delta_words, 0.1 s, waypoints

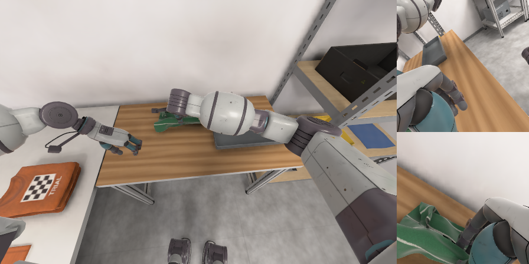R -93 568 486, 0 100 1, -4 -1 100, 17, tips 20 33 154, 31 69 155, 6 71 156. L -309 543 274, 0 100 1, -100 0 -8, 44, tips 21 -26 154, 30 -90 155, 6 -90 154. Camera 1433, 0 82 57, 100 0 0

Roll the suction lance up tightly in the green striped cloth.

R right 5 up 75 near 60 tipnear 5 ccw 2 close 14t503532491i498482492m501489495 L down 1 tipaway 0 close 1t500500500i500499500m500500500
